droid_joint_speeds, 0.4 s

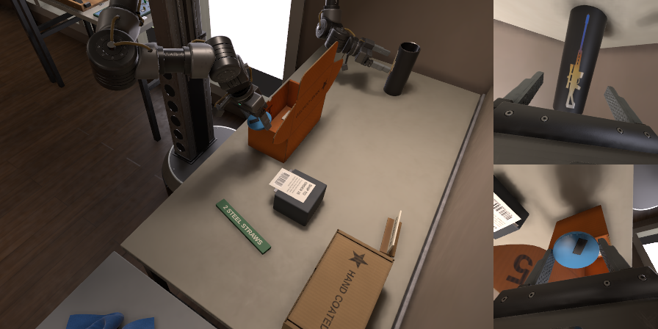R joints 49 58 -70 116 -59 -22 55, 439 -277 169, 22 33 -92, -96 23 -14, 74. L joints 53 29 -121 74 59 -65 79, 647 322 131, 91 32 -27, -33 94 0, 106. Torso joints 893. Base. Camera 840 -955 884, -35 54 -76, 83 55 1

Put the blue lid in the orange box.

[0.53, -0.78, -0.56, -0.32, -0.49, -0.08, 0.38, 0.35, 0.01, 0.00, -0.02, 0.02, 0.03, -0.02, -0.02, 0.04, -0.003, 0.000, 0.000, 0.000]
